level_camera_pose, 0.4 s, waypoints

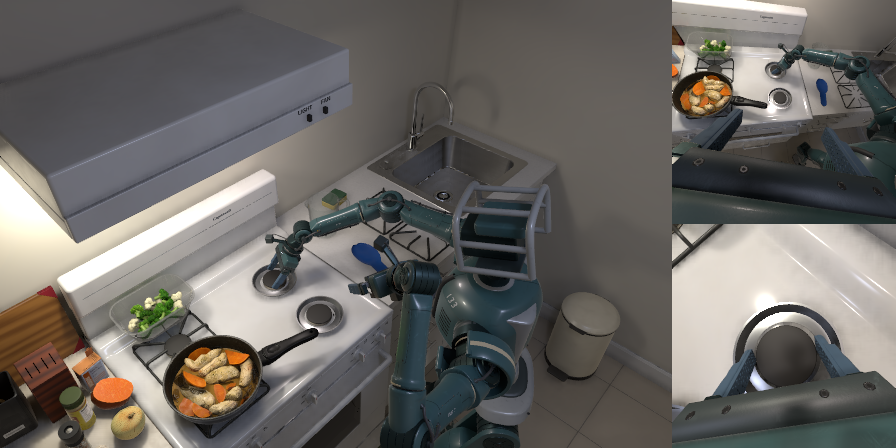R -235 1329 1298, -52 84 -14, -26 0 97, 82. L 77 878 845, -34 68 65, 89 0 46, 110. Base. Camera 2270, -1 65 76, 100 1 0
R441832575448584486474500597082 L519720461466568565589500546110 B500500500

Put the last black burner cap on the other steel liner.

R441833575448584486474500597073
